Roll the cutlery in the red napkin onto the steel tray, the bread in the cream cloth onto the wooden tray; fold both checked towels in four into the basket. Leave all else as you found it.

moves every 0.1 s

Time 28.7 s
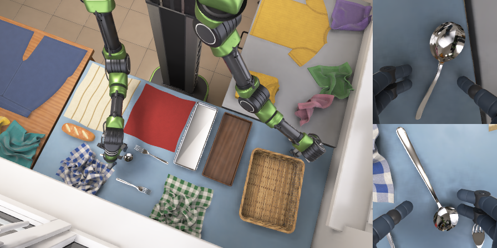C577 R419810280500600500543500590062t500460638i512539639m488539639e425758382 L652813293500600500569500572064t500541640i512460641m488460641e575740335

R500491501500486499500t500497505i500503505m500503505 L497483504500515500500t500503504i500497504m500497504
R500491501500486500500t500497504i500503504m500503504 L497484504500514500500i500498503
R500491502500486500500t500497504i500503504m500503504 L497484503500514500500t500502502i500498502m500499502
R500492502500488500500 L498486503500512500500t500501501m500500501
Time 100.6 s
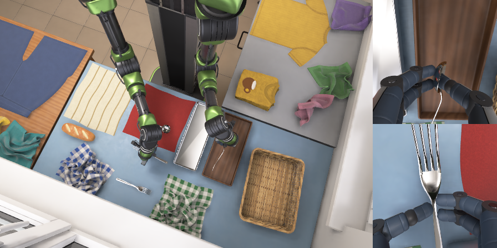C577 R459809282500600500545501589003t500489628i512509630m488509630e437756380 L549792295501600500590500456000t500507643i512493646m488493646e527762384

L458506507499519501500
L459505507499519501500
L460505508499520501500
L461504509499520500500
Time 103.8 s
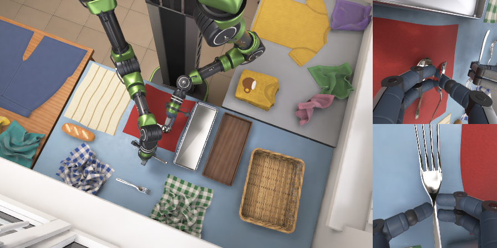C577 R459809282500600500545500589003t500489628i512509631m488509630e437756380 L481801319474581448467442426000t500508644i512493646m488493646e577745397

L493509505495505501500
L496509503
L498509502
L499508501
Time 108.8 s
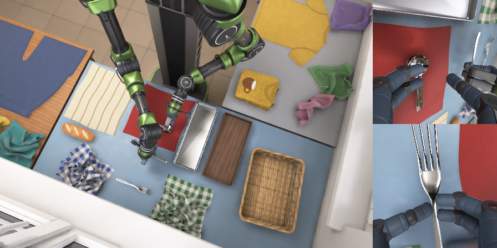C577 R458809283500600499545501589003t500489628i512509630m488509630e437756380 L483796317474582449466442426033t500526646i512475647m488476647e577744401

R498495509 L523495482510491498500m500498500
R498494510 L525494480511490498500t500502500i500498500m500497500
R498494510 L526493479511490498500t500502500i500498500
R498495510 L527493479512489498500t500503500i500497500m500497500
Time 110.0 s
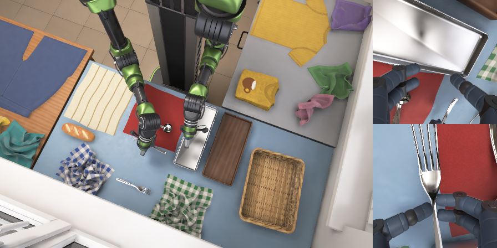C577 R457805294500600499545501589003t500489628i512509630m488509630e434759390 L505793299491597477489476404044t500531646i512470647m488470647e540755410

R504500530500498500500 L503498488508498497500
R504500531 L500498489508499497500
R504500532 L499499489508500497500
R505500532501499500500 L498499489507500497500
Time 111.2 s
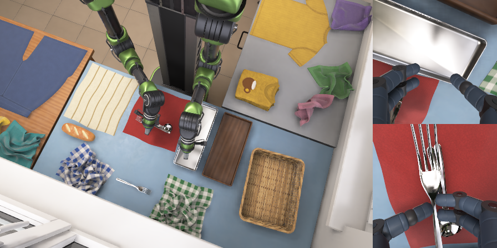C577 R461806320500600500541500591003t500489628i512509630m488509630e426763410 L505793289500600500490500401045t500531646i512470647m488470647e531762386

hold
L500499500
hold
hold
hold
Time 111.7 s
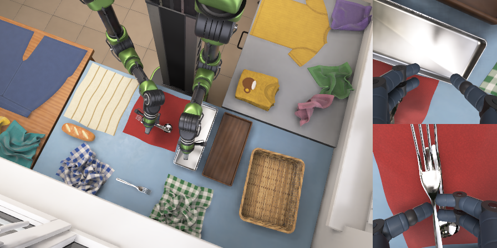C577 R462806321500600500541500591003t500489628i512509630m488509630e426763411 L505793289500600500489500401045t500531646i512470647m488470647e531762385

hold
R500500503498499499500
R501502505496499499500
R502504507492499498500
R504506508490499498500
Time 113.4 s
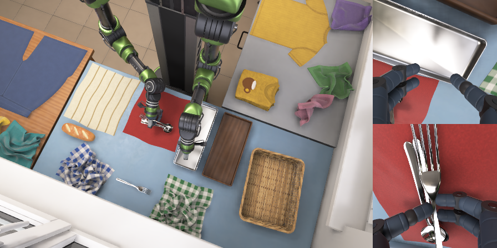C577 R464814326506596472539523589003t500489628i512509630m488509630e415762425 L505792289500600500489500401045t500531646i512470647m488470647e531762385

Rt500501499i500499499m500499499
Rt500499500i500501500m500500499
Rt500498500i500502500m500502500
Rt500498500i500502500m500503500
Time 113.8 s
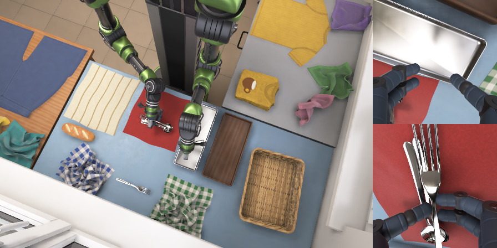C577 R464814326506596472539523589005t500488629i512510631m488510630e415762425 L505792289500600500489500401045t500531646i512470647m488470647e531762385

Rm500502500
Rt500497500i500503500m500503500
Ri500504500m500503500
Ri500504500m500503500
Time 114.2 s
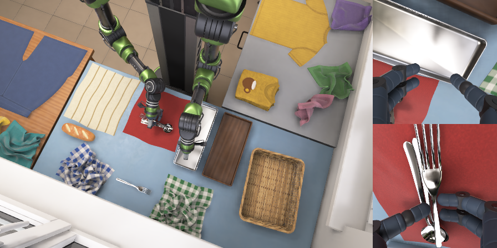C577 R464814326506596472539523589011t500485629i512513630m488513630e415762425 L505792289500600500489500401045t500531646i512470647m488470647e531762385

hold
Rt500497500i500504500m500504500
hold
hold
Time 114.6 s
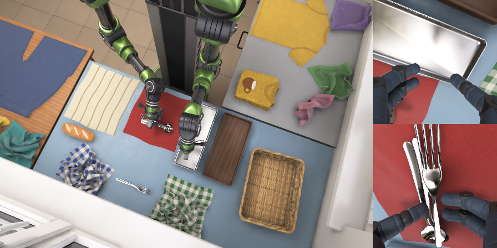C577 R464814326506596472539523589017t500482629i512517630m488517630e415762425 L505792289500600500489500401045t500531646i512470647m488470647e531762385

hold
Rt500498501i500501500m500501500
R500496501i500501500
R500492501
R500486501
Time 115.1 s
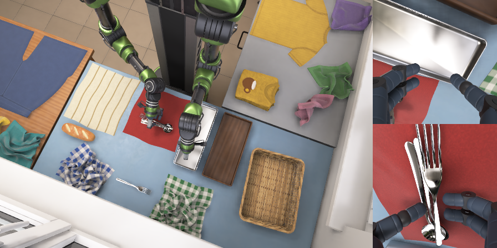C577 R464813326506596472539523589021t500480630i512519631m488519630e415762425 L505792289500600500489500401045t500531646i512470647m488470647e531762385

R500481501
R500478501
R500477501
R500479501
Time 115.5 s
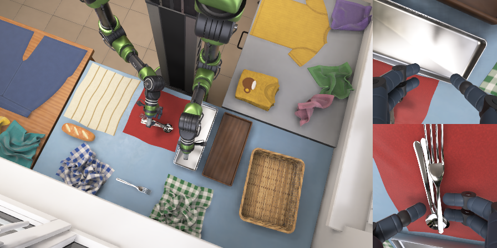C577 R464807326506596472539523589022t500480630i512519631m488519630e415762425 L505792289500600500489500401045t500531646i512470647m488470647e531762385

R500483500
R500489500
hold
hold
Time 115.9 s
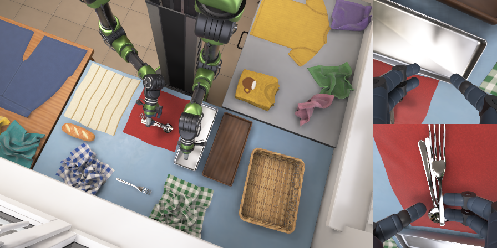C577 R464803326506596472539523589022t500480630i512519631m488519630e415762425 L505793289500600500490500401045t500531646i512470647m488470647e531762385

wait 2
R500499499
R498499495
R496499488501500501500
R493499479502500501500
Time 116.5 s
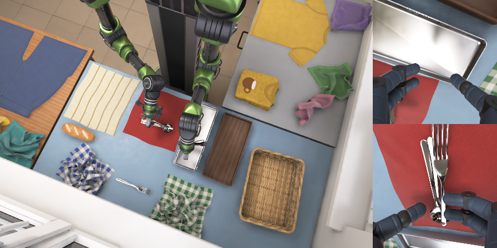C577 R464803324506596472539523589022t500480630i512519631m488519630e416762424 L505792289500600500489500401045t500531646i512470647m488470647e531762385

R490498468503500501500
R488497458504500501500
R485497450505500501500
R484496445505500501500
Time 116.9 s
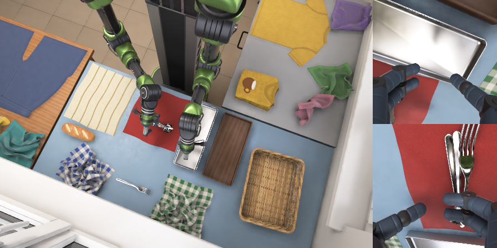C577 R461802315505597476539520590022t500480630i512519631m488519630e423763416 L505792289500600500490500401045t500531646i512470647m488470647e531762385

R482496443505500501500
R482495442505500502500
R482496441505500502500
R482495441505500502500t500501500
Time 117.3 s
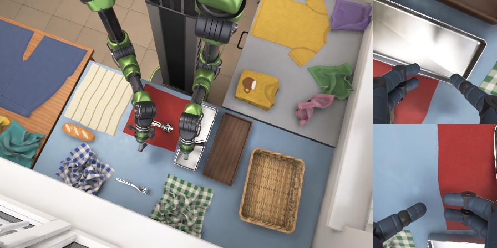C577 R455801295504598483539515591022t500480630i512519631m488519630e430762400 L505793289500600500490500401045t500531646i512470647m488470647e531762385

R482496441505500501500
R481495442505500501500
R481495442505500501500
R482495442505499501500
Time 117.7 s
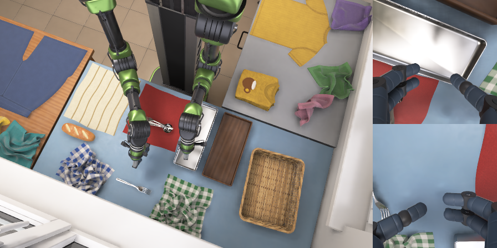C577 R449801276502599489538509592021t500481630i512519631m488519630e433757382 L505793289500600500489500401045t500531646i512470647m488470647e531762385

R482495441505499502500
R482496442505500502500
R482495444505500501500
R483496447504500501500i500499500m500499500
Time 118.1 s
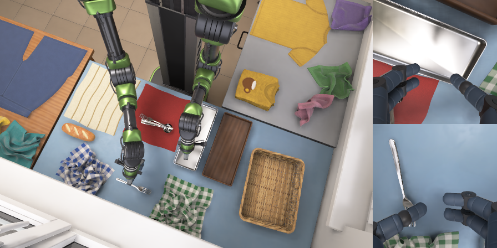C577 R444800258501600495538504592021t500481630i512519631m488519630e434747362 L505793289500600500490500401045t500531646i512470647m488470647e531762385

R486496455503500501500
R488496464503500501500
R492497475
R494497485
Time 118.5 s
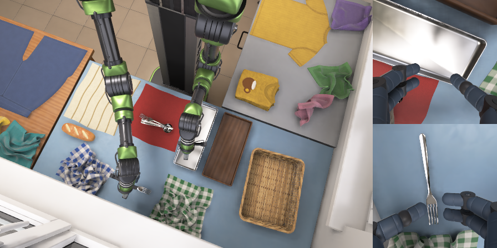C577 R440799245500600500538501593020t500481630i512518630m488518630e434735347 L505793289500600500489500401045t500531646i512470647m488470647e531762385

R497498493
hold
R499499500
hold
hold
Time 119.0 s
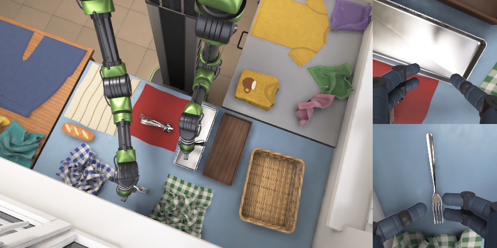C577 R439799243500600500538500593020t500481630i512518630m488518630e434732344 L506793289500600500489500401045t500531646i512470647m488470647e531762385

R500500501
R500504501e500503498 L499504501e500505499
R500512501e500512498 L499513501e500514499
R500521502e500520499 L499522501e500522499
R500526501e500525499 L500526501e500527499
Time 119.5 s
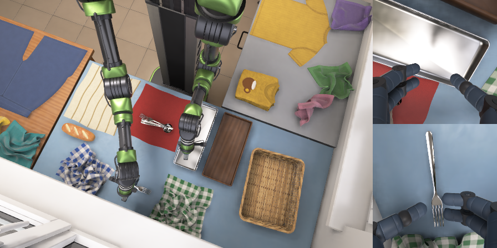C577 R439802243500600500538500593020t500481630i512518630m488518630e434735344 L505796289500600500490500401045t500531646i512470647m488470647e531765385

R499524501e500525499 L500524501e499527498
R499517501e500518499 L500516501e499520498
hold
hold
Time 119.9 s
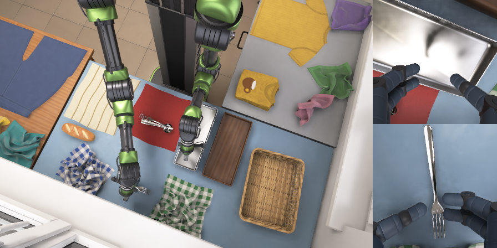C577 R439809242500600500538501593020t500481630i512518630m488518630e434742344 L505802289500600500489500401045t500531646i512470647m488470647e531772385

R500500502
hold
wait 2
R500502501
R499505501
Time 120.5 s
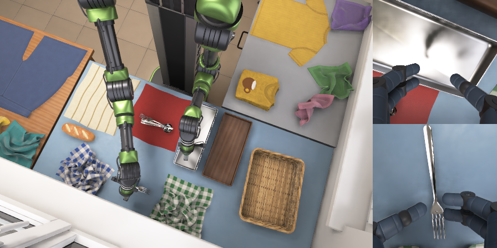C577 R439809242500600500538501593020t500481630i512518630m488518630e434742344 L505802289500600500489500401045t500531646i512470647m488470647e531772385

R499510501
R499513501
R500516501
R500516501500499500500
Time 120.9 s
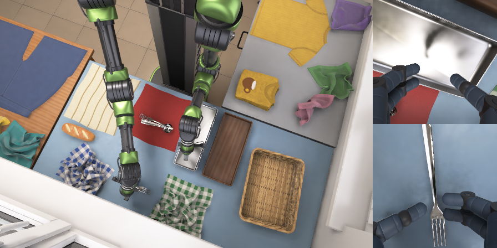C577 R439813242500600500538500593020t500481630i512518630m488518630e434741343 L505802289500600500489500401045t500531646i512470647m488470647e531772385

R500514501
R499511502
R499507502
hold
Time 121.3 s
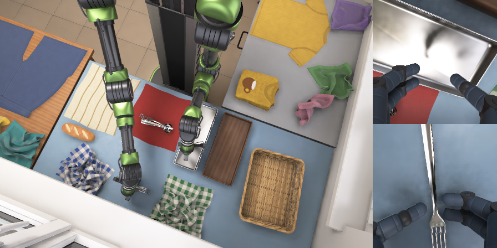C577 R439817243500600500537500593020t500481630i512518630m488518630e434740342 L505802289500600500489500401045t500531646i512470647m488470647e531772385

hold
R500499501
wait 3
R499500501
hold
R498501502
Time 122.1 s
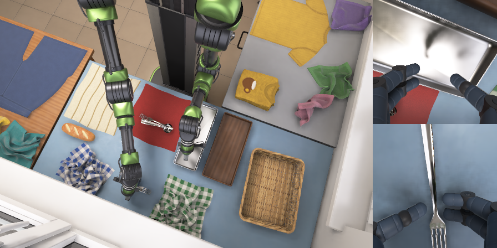C577 R439818242500600500537500593020t500481630i512518630m488518630e434739342 L505802289500600500490500401045t500531646i512470647m488470647e531772385

R498501502
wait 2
Rt500501500
Rt500503499i500498500m500498500
Rt500505498i500497499m500497499
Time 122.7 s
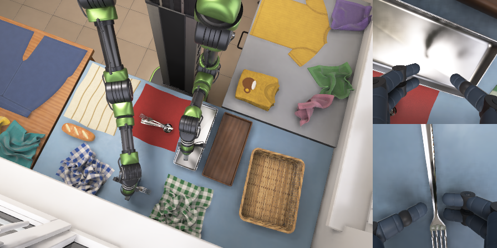C577 R439818242500600500537500593019t500482629i512518630m488517630e434740342 L505802289500600500490500401045t500531646i512470647m488470647e531772385

Rt500506497i500495498m500496498
Rt500505497i500495498m500496498
Rt500504498m500496499
Rt500498502i500501501m500501501
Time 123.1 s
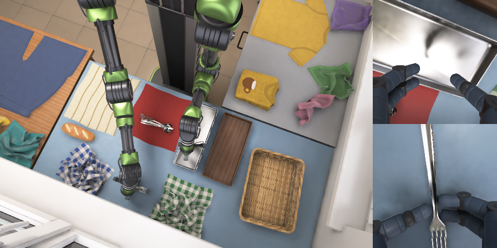C577 R439818243500600500537500593009t500487627i512513629m488514629e434740342 L505802289500600500489500401045t500531646i512470647m488470647e531772385

Rt500499502i500500501m500500501
Rt500497503i500501502m500502502
Rt500501500i500499500m500499500
Rt500499501i500501501m500501501
Rt500502499i500499499m500498499
Rt500501501i500498501m500498501
Rt500501500i500499500m500499500
Rt500503498i500497499m500498499
Rt500501500i500499500m500499500
Rt500502499i500498499m500498499
Rt500504499i500497499m500497499
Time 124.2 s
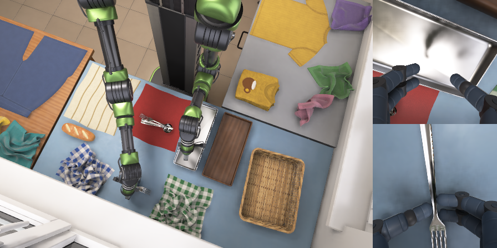C577 R439818243500600500537500593006t500488628i512511630m488512630e434740342 L505802289500600500489500401045t500531646i512470647m488470647e531772385

Rt500505497i500496498m500496498
hold
Rt500504498m500496499
hold
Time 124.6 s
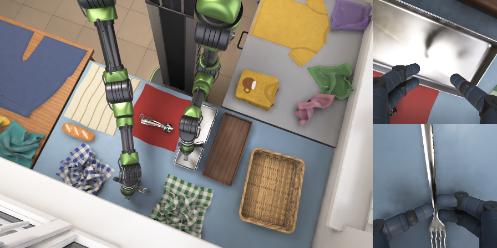C577 R439818243500600500537500593003t500490627i512510630m488511629e434740342 L505802289500600500489500401045t500531646i512470647m488470647e531772385

hold
R500498501i500496498
R500497501
R500495501
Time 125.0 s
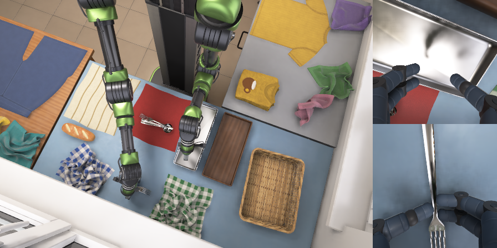C577 R439818243500600500537500593003t500490628i512510630m488510630e434739342 L505802289500600500489500401045t500531646i512470647m488470647e531772385

R499494502
R499491502
R499489502
R500487501
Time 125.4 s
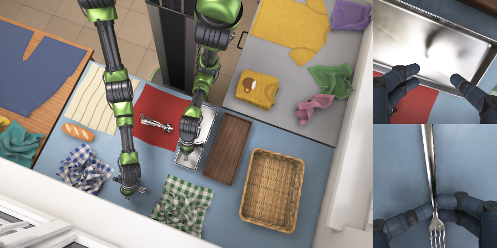C577 R439816243500600500537500593003t500490628i512510630m488510630e434741343 L505802289500600500489500401045t500531646i512470647m488470647e531772385

R500487501
R500486501
R500487502
R499490502
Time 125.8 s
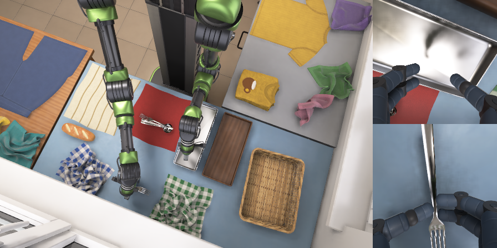C577 R439812243500600500537500593003t500490628i512510630m488510630e434742344 L505802289500600500489500401045t500531646i512470647m488470647e531772385

hold
hold
R500498501
hold
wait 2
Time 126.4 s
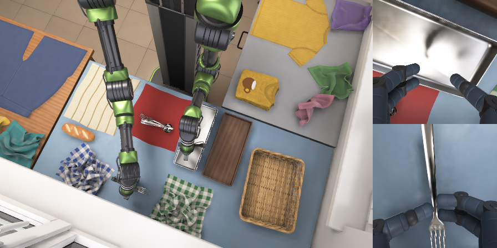C577 R439811243500600500537500593003t500490628i512510630m488510630e434742344 L505802289500600500489500401045t500531646i512470647m488470647e531772385

R500498504
R501496508
R504494516
R506491523
